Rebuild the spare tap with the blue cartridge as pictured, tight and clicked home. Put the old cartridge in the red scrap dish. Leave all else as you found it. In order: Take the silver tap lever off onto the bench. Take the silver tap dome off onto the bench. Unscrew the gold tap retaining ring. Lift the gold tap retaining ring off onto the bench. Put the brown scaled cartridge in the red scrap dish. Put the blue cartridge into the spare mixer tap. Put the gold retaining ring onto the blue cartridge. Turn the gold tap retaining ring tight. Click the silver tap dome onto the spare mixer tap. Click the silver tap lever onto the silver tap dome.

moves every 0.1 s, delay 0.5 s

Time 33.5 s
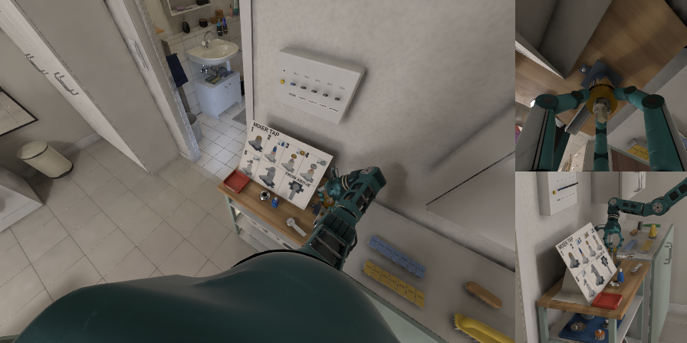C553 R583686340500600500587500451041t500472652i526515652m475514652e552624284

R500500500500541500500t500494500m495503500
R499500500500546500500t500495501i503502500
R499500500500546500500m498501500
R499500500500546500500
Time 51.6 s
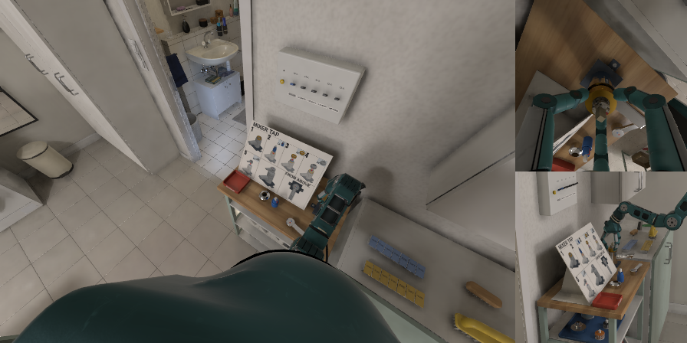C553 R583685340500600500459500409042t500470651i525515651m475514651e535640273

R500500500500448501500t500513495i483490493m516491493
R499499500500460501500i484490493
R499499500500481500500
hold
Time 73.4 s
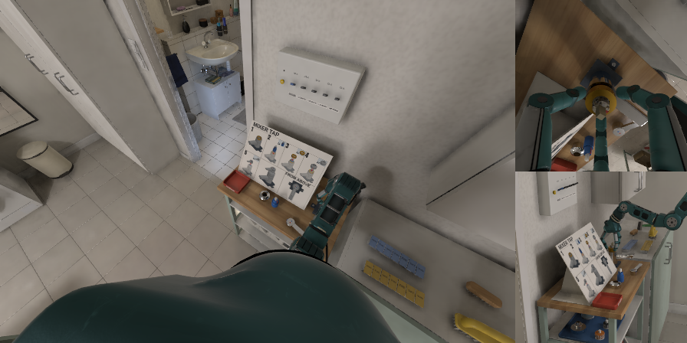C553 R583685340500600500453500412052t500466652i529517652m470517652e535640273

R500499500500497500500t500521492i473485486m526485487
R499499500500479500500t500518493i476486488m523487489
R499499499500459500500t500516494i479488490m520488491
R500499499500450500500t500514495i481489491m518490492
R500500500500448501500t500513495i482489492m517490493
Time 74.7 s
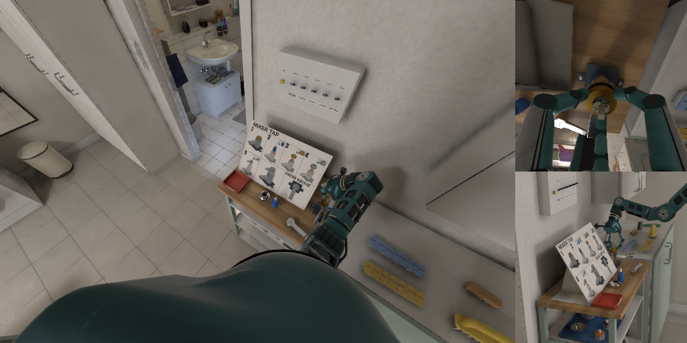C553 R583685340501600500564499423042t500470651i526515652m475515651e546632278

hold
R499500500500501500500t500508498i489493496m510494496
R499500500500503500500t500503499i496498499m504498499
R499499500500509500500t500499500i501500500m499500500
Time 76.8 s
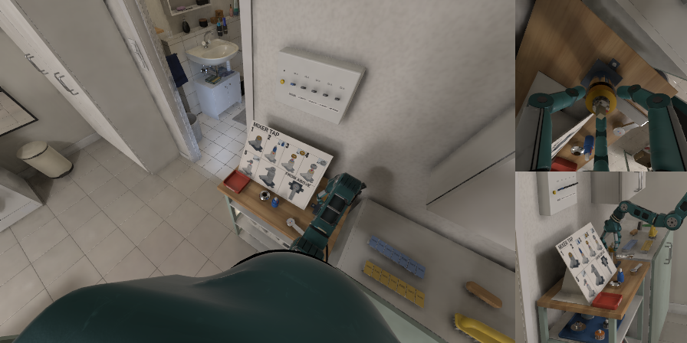C553 R583684340500600500453500412056t500464653i531518652m469518653e535640273

Rt500505500i496498500m505497500
Rt500505500i496498500m505497500
Rt500500499i496498500m505497500
Rt500502499i499499499m502499499
Rt500515495i483490493m518490492
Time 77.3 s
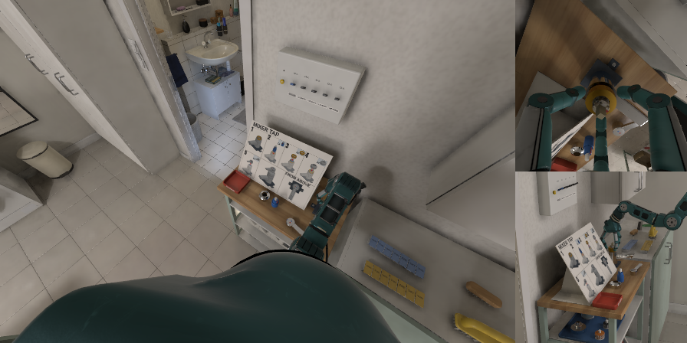C553 R583684340500600500453500412054t500465653i531518652m469518653e535640273

Rt500528488i468482481m532482480
Rt500535481i460477471m541477470
hold
R500500500500489500500i462478473
R499500499500468500500
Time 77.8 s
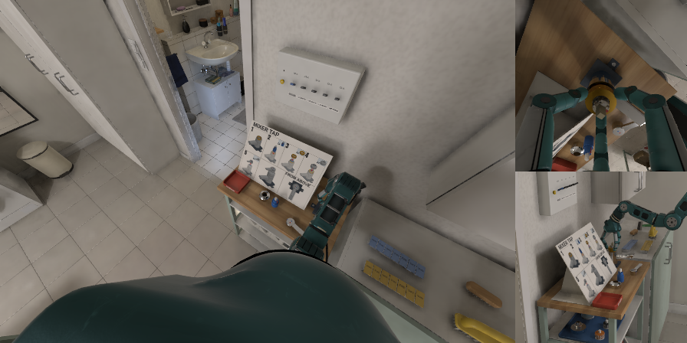C553 R583684340500600500453500412045t500469652i527515652m474515653e535640273

R499500499500453500500
R500500500500449500500
R500500499500448501500
R500500499500448501500
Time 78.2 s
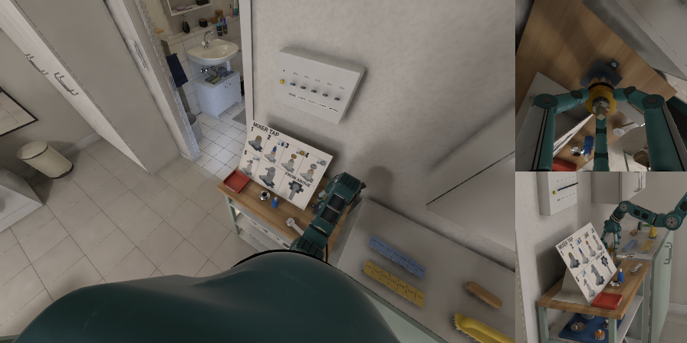C553 R583685340500600500455500411041t500471652i525514651m475514652e535640273

R500500500500449500500
R500500500500449500500
R500499500500460501500
R500498500500481501500
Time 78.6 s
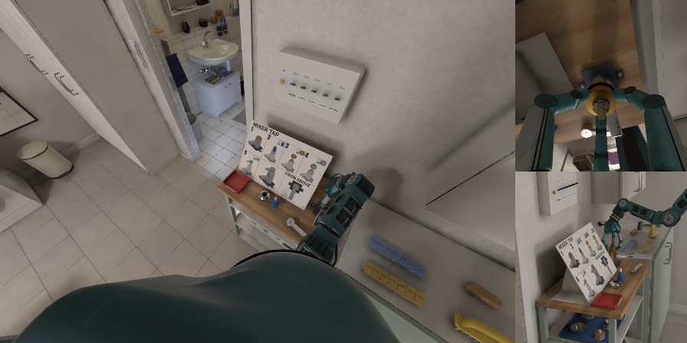C553 R583685340501600500521500402041t500471652i525514651m475514652e540638274

R499496500500495500500
R499496500
R500497500
hold
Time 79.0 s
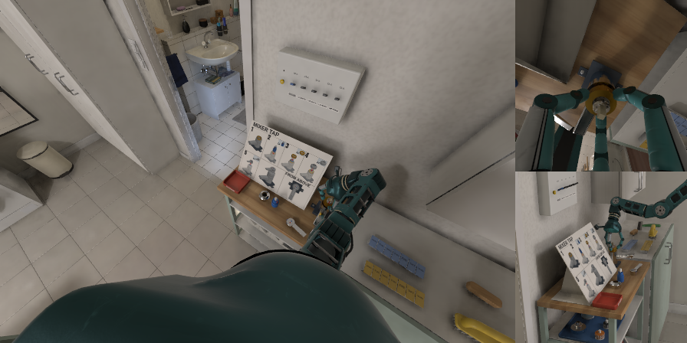C553 R583684340500600500582500443041t500471652i525514651m475514652e550628281

hold
hold
hold
hold
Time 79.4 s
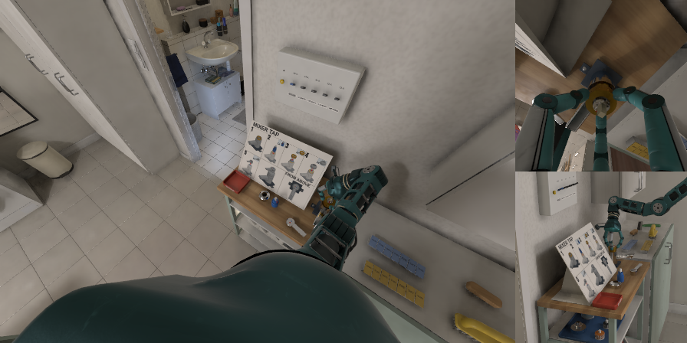C553 R583684340500600500587500451041t500471652i525514651m475514652e552625284

R500499500
hold
R500499501
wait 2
R500493500
R500484500
R500475499
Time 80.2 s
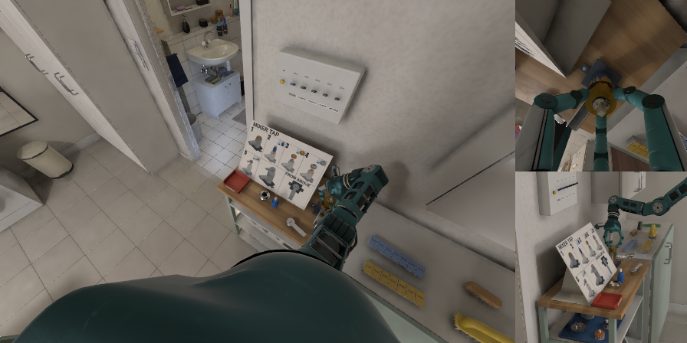C553 R583683340500600500587500451041t500471652i525514651m475514652e552624284

R498471499500501500500
R490479500500504500500
R479492500500509500500
R467504498499514500500
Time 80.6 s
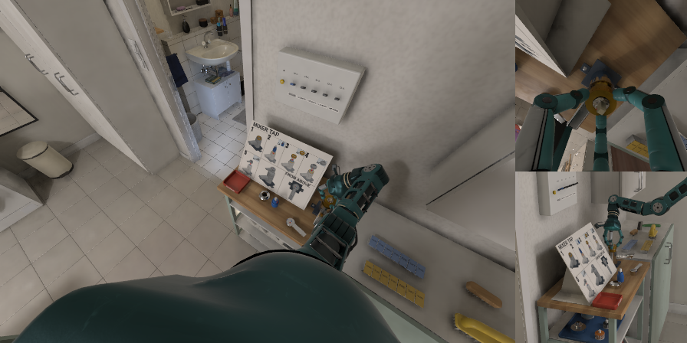C553 R583681340500600500587500451041t500471652i525514651m475514652e552624284

R457511498499517500500
R451516498500518500500
R450518498501518500500
R453522498500518501500
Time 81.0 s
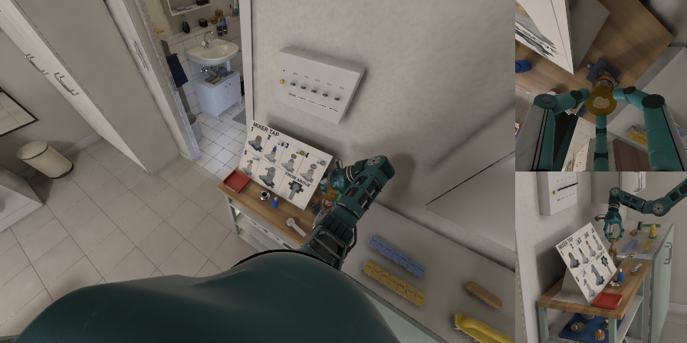C553 R580671340500600501585500447041t500471652i525514651m475514652e551625284

R458527498500519501500
R468533498500519500500
R477536499500519500500
R486536499501519500500
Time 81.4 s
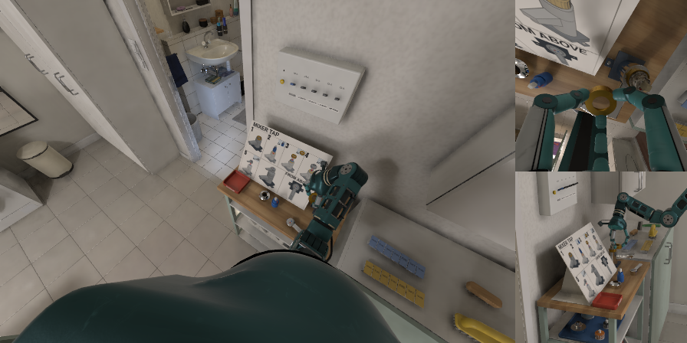C553 R562676339501600500569500428041t500471652i525514651m475514652e538637277

R492534500501517500500
R497529500500515500500t500533483m540476470
R500524499500512500500
R500517500
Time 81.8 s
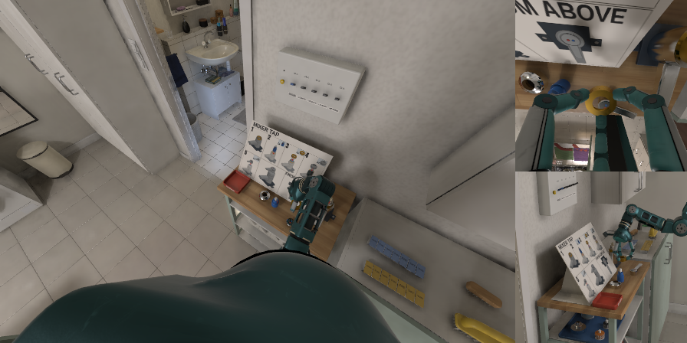C553 R545689338500600499546499411041t500471652i525514651m475514652e524646267

R500512500
R500506500
Rm539476470
Rm539476470
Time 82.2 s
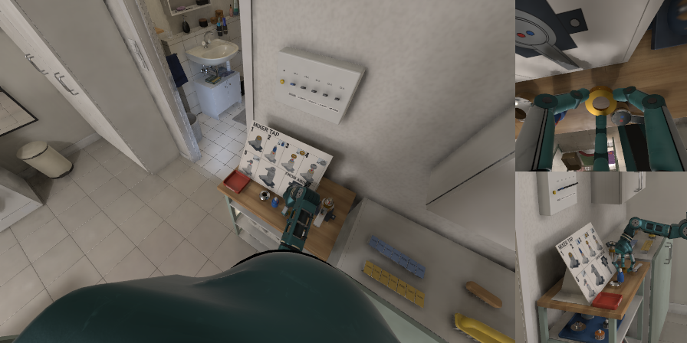C553 R542703338500600499522499403041t500471652i525514651m475514652e519649262

Rm539476470
Rt500526488i469482482m532480480
Rt500509497i489493496m512493495
R500499500t500499500i500500501m500500501
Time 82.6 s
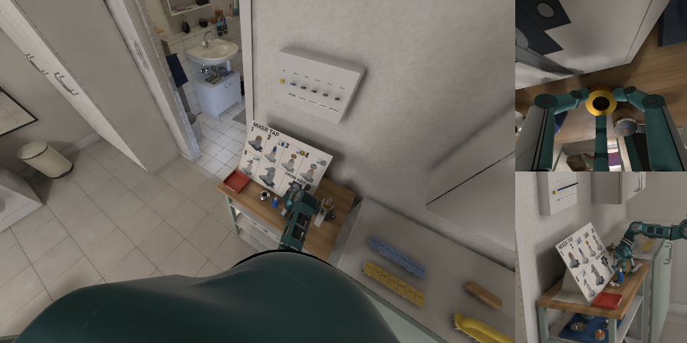C553 R542707338500600500520500402041t500471652i525514651m475514652e518649261

Rt500499500i501500500m499500500
R500499500t500499500i501501500m499501500
R500498500t500499499i501501499m499501499
R500497500t500496500i503502500m496502500
R500492500t500495500i504502500m495503500
R500487500501500499500t500497500m497502500
R500486499505500497500t500499500
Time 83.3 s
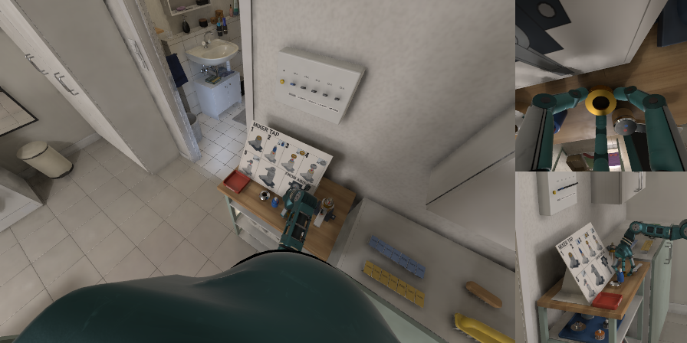C553 R542707338500600500520500402046t500468652i527515652m473515653e518649261

R499486498509499496500
R499483498513498494500
R501481498516497492500
R502480499516497492500
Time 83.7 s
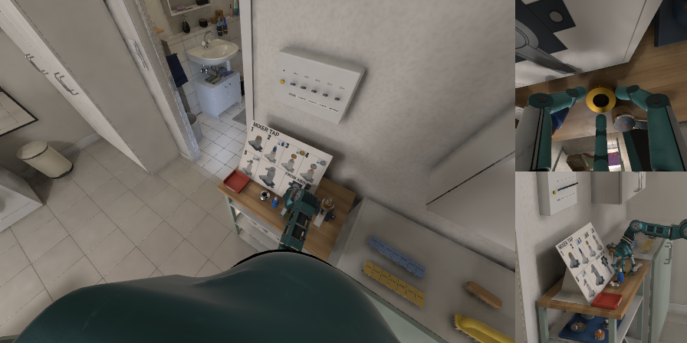C553 R542705338500600500520500402054t500464652i530517652m469518653e518649261

R504478499516498492500
R508477499517499491500
R514476499517499491500
R523474500514500493500
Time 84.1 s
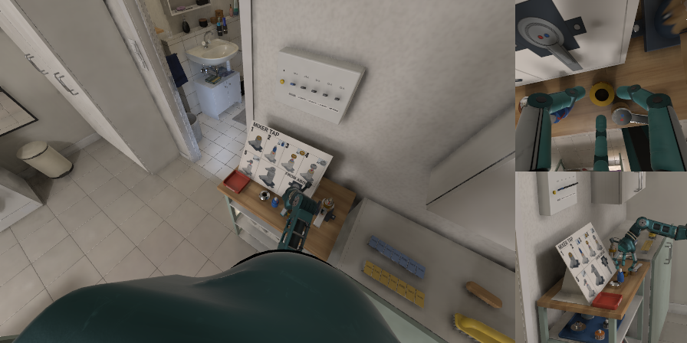C553 R542697338508598516522514403055t500464652i531518652m469518652e515651254

R533473500511501496500
R541478502503502500500
R545483503494502504500
R541488504487502507500
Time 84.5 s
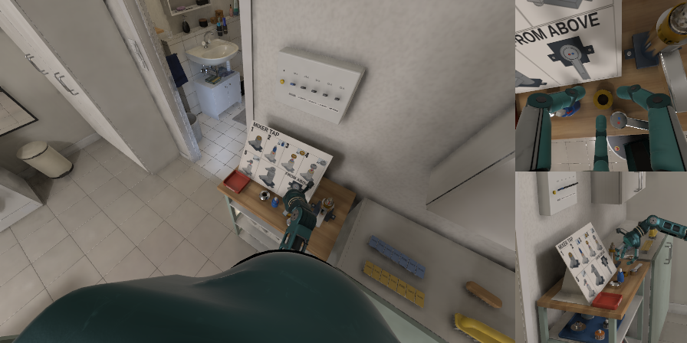C553 R545688338519590540528534410055t500464652i531518652m469518652e510653243

R534490504484502508500
R527492503483502509500
R524493502483501508500
R522495502483501508500
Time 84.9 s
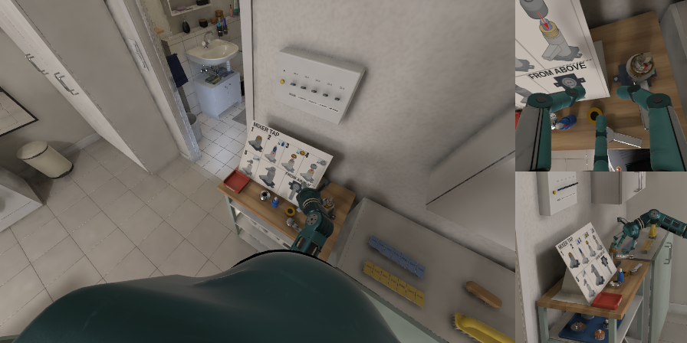C553 R560677339523584549528542414055t500464652i531518652m469518652e512653243

R521496502483501508500
R518500502485501507500
R513504502488500505500
R506514501493500503500
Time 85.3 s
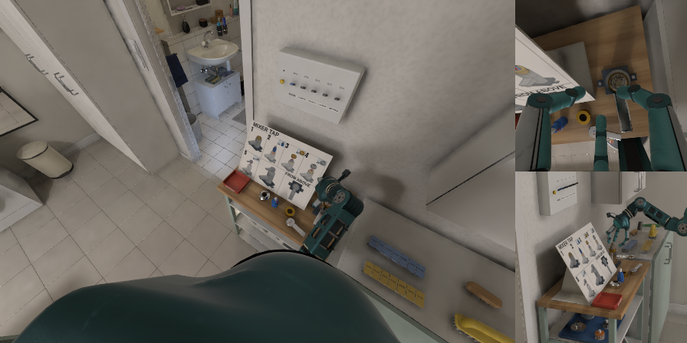C553 R574673340512595527522524405055t500464652i531518652m469518652e527648260

R501522500
R499522499
R499516500
R500509500
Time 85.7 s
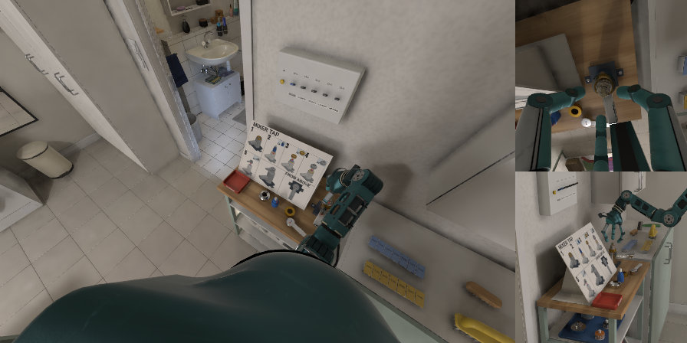C553 R582673340502600504519504402055t500464652i531518652m469518652e541638273

hold
hold
hold
Rt500501500i498499500m502499500
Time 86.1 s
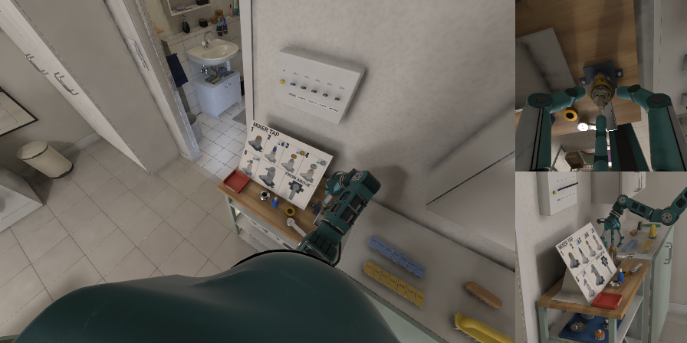C553 R583681340500600500519500402055t500464652i531518652m469518652e543636275

Rt500504500i496498500m504498500
Rm504498500
Rt500503500i496498500m504498500
Rt500503500i496498500m504498500
Rt500503500i496498500m504498500
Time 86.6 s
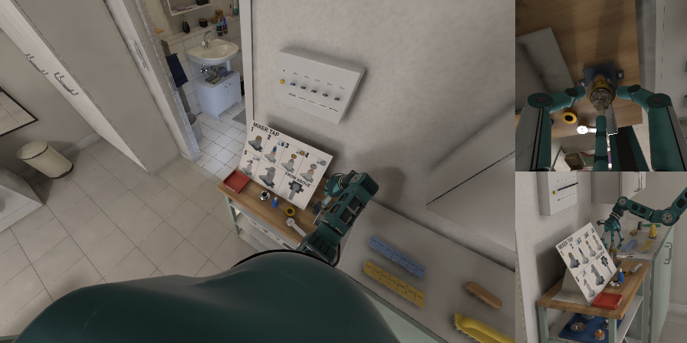C553 R583683340500600500519500402055t500464652i531518652m469518652e542636275

Rt500503501i496498500m504498500
Rt500503501i496498500m504498500
Rt500504500i496498500m504498500
Rt500505500i496498500m504498500
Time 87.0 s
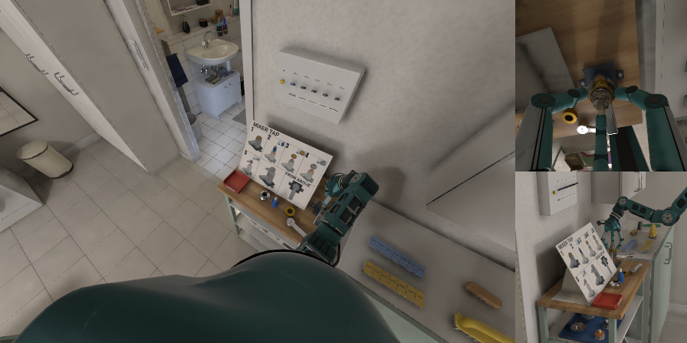C553 R583682340500600500519500402047t500468652i527516652m473516652e542637275

Rt500505500i496498500m504498500
Rt500505500i496498500m504498500
Rt500505500i496498500m504498500
Rt500505500i496498500m504497500
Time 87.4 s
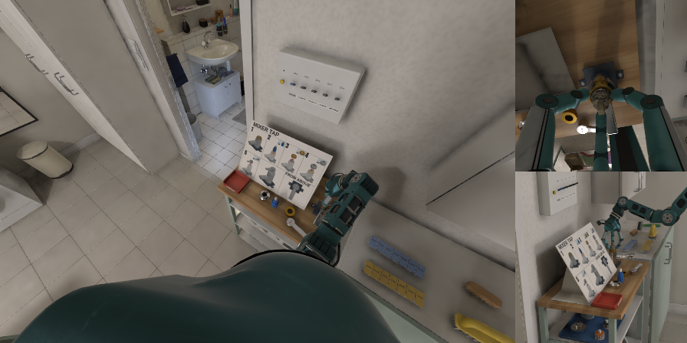C553 R583682340500600500519500402037t500471653i523513652m477513652e542637275

Rt500505500i496498500m504497500
Rt500506497i493496496m508496496
Rt500519490i477487485m523487485
Rt500529481i465480471m535480470
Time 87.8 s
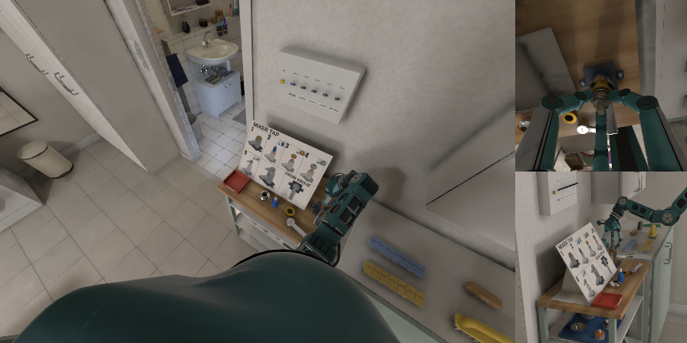C553 R583682340500600500519500402026t500478652i518511652m482511652e542637275

R500499500t500532478i462478466m538478466
R500493500m537479467
R500486500t500531480
R500477500
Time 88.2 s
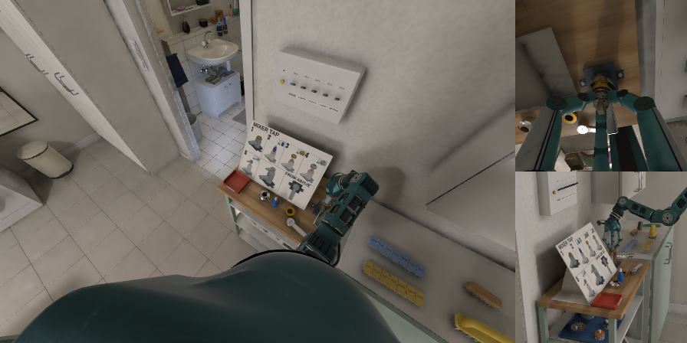C553 R583682340500600500519500402020t500481653i516509652m485509653e542636275

R498473501i463478467
R489479505500498500500
R476489509500496500500
R463499514499494500500
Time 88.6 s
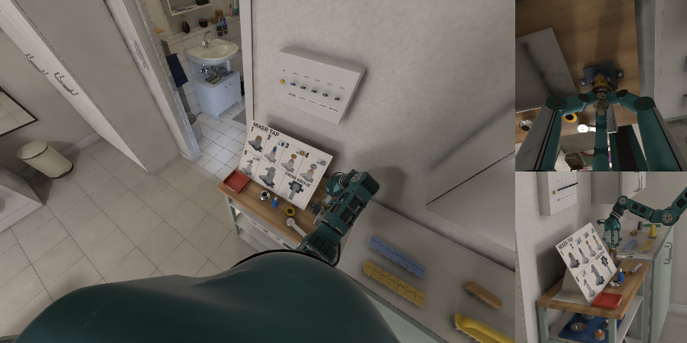C553 R583681340500600500519500402018t500483651i515509651m486508651e542636275

R453505518499493500500
R449508520500492500500
R449508520500491500500
R449509519500491501500
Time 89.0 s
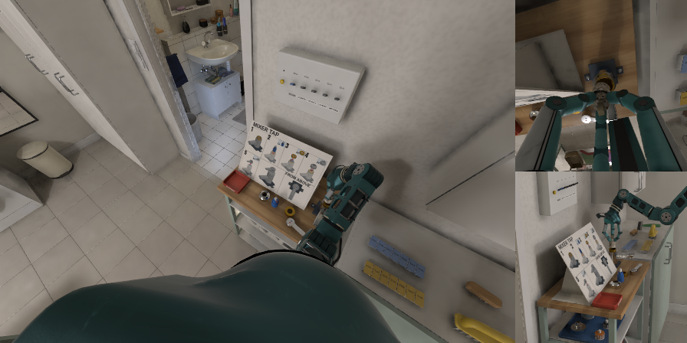C553 R580671341500600501521501402018t500483651i515509651m486508651e542635277

R450509519501491501500
R450509519501492500500
R449509519500492500500
R449509519500492501500
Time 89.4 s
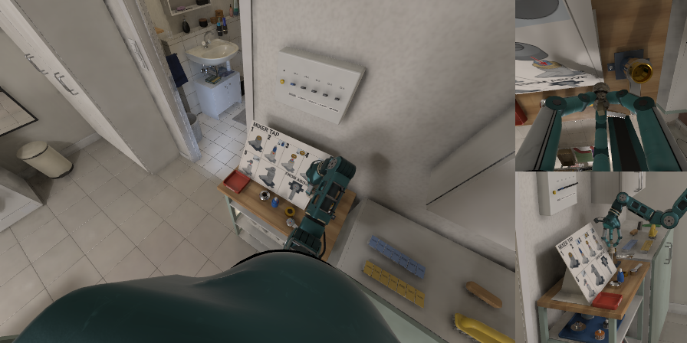C553 R560673349501600500532500405018t500483651i515509651m486508651e534638279

R449509520500492501500
R450508519500492500500
R450508519501492500500
R450509519501493501500
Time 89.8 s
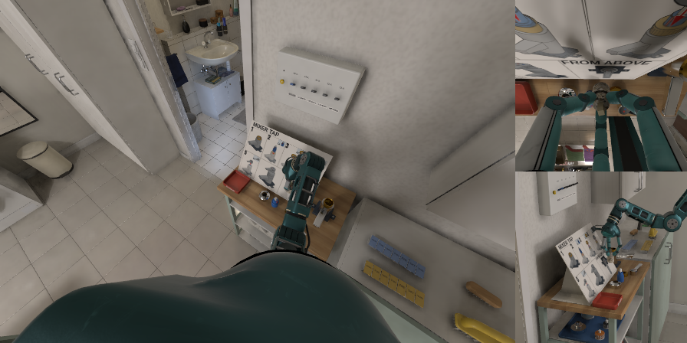C553 R538677357501600500544500410018t500483651i515509651m486508651e524639282

R450508520501493501500
R450508520501493500500
R450509519501494500500
R452509518500495500500
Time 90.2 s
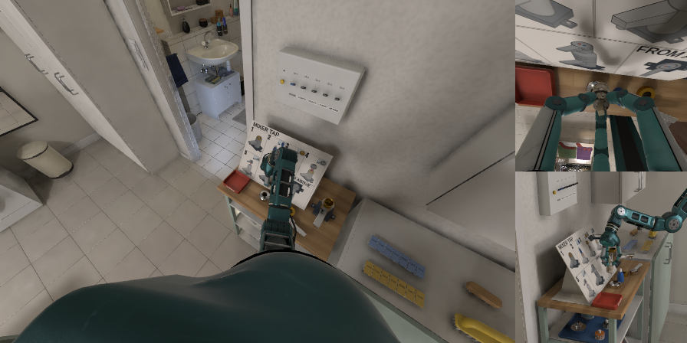C553 R516681366501600499554499416017t500483651i515509651m486508651e516637286

R456507517500495501500
R467504513501496501500m537480468
R480503508
R492501503
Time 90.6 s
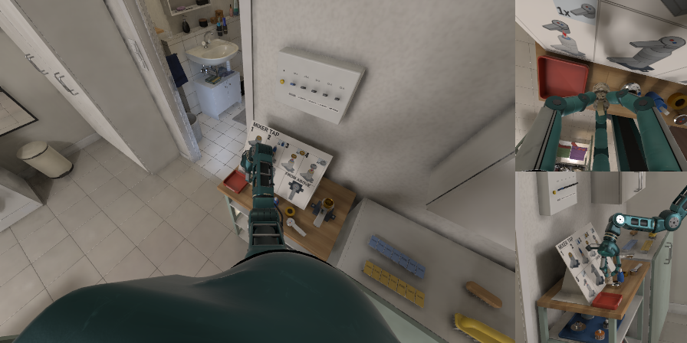C553 R493685374500600500563500422017t500483651i515509651m486508651e507632294

R499499501
hold
hold
R500510500
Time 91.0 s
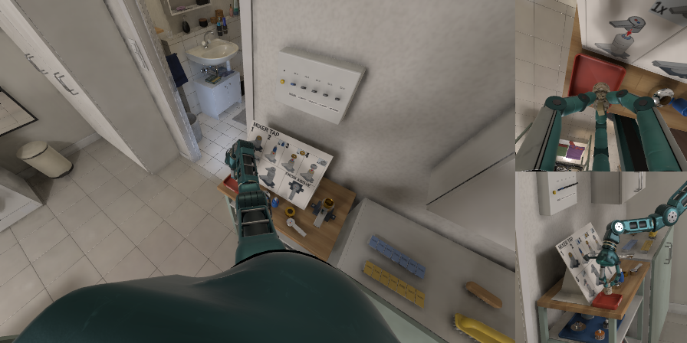C553 R477688380500600500568500426017t500483651i515509651m486508651e499623302

R500519500
R500521500
R500517500
R500510500m537480468
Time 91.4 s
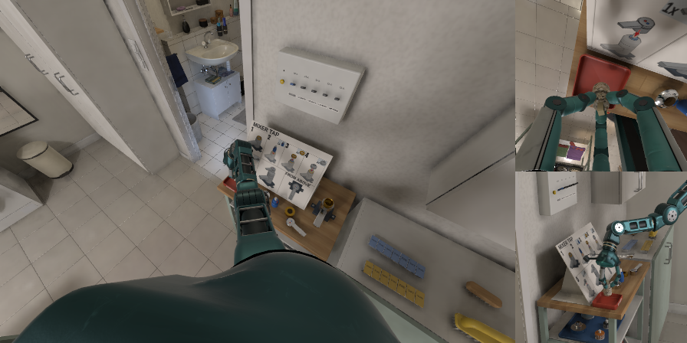C553 R475689381500600500568500426017t500483651i515509651m486508651e497622303

Rm537480468
Rm537480468
Rm537480468
Rt500524486i470482477m530484478
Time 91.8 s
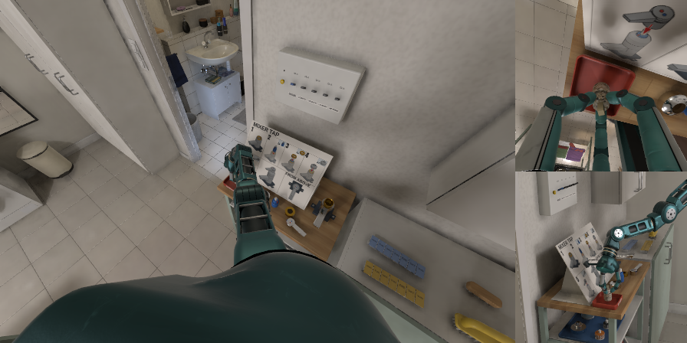C553 R475696381500600500568500426017t500483651i515509651m486508651e497619305

Rt500509496i489493494m511494494
Rt500499500i500500501m500500501
Rt500499500i501500500m499500500
Rt500499500i501501500m499501500
R500500500t500499499i501501499m499501499
Rt500495499i504503499m495503499
Rt500487500i511506500m488507500
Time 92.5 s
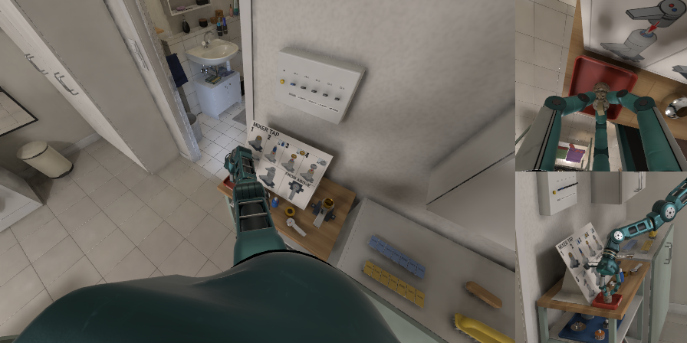C553 R475697381500600500568500426019t500482652i516509652m485509652e497618306

Rt500483501i514508501m485509501
Rt500485501i514508501m485509501
hold
Rt500496500i505503500
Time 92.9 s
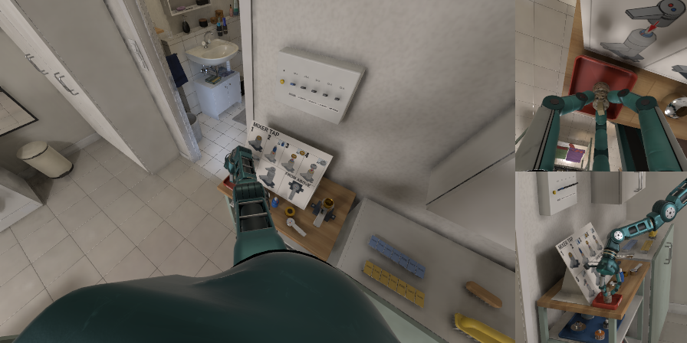C553 R475697381500600500568500426024t500479652i518510652m483510652e497618306

hold
hold
hold
hold
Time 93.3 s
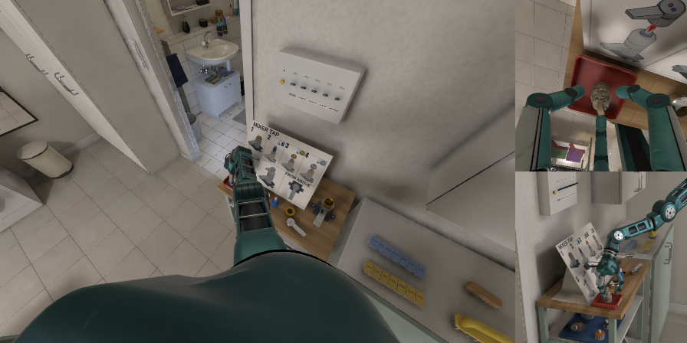C553 R475697381500600500568500426060t500461652i532519652m467519652e497618306

R500499500
R500498500
R500497500
R500495500
R500491500
R501482500
R501476499
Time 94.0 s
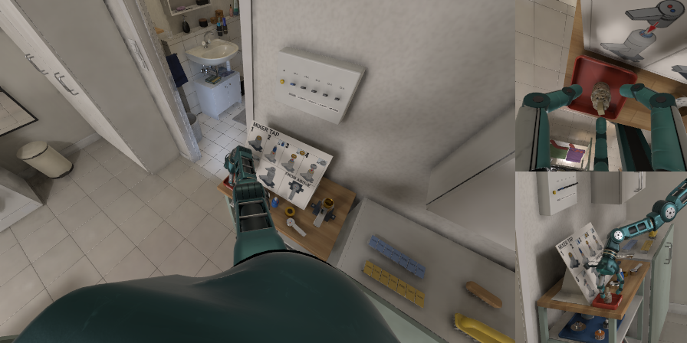C553 R475697381500600500568500426066t500459652i536521652m464521652e497618306

R503480497505499499500
R506489493510498499500
R511494488514498499500
R515495485517499499500
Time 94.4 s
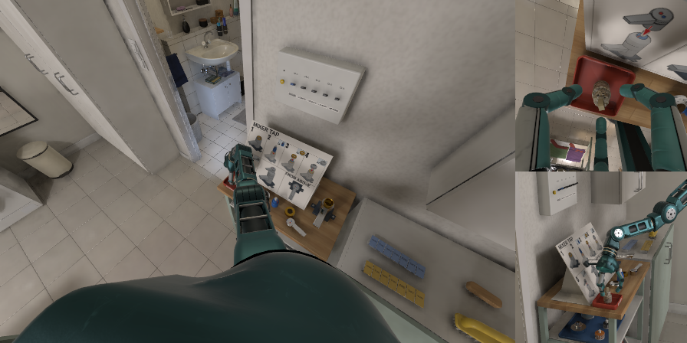C553 R475694381500600500568500426066t500459652i536521652m464521652e497619305

R517496484518499499500
R517497483518498499500
R519499482518498499500
R521499480517499498500
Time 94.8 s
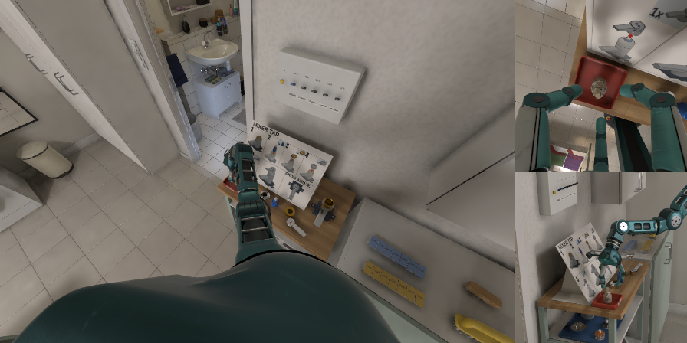C553 R477686380500599511569507428066t500459652i536521652m464521652e499628297

R526499476517499498500
R531498472516498498500
R536498468510499498500
R539498466504499499500
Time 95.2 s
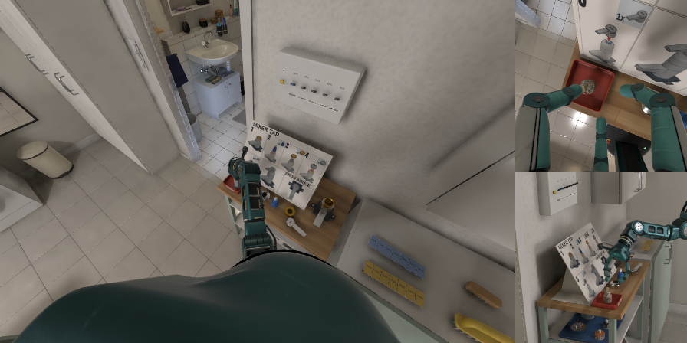C553 R484684373501593537571525434066t500459652i536521652m464521652e503643278

R540498466501500498500
R539497467499501497500
R537497468498502497500
R534498471497502497500
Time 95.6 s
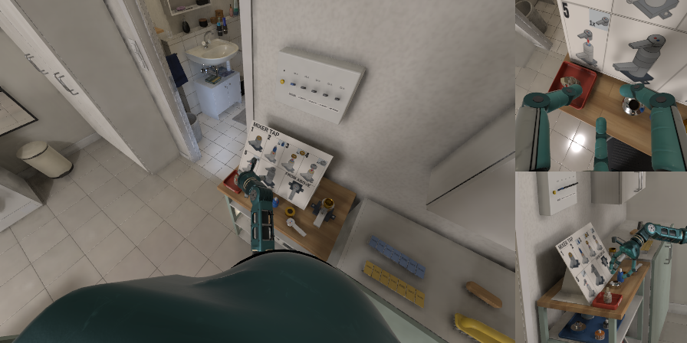C553 R496683363502582557573538443066t500459652i536521652m464521652e508651256

R526499478498502497500
R516500486
R508500494499501499500
hold
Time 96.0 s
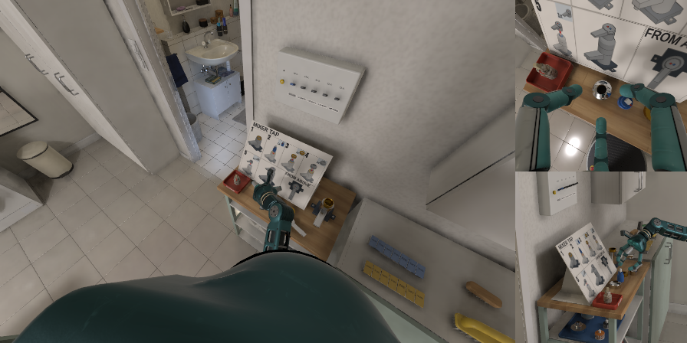C553 R513681348505581559574537444066t500459652i536521652m464521652e509653242

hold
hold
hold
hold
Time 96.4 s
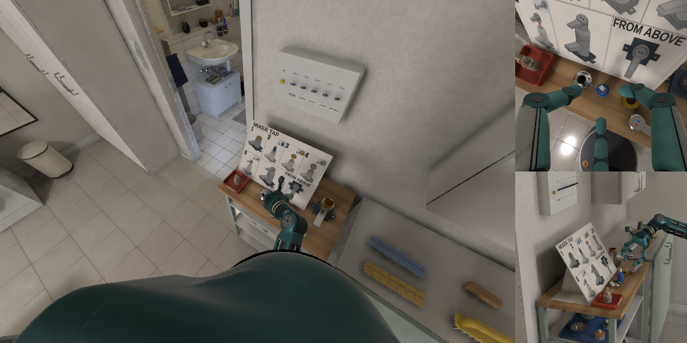C553 R523681340508581558574534442066t500459652i536521652m464521652e507653236

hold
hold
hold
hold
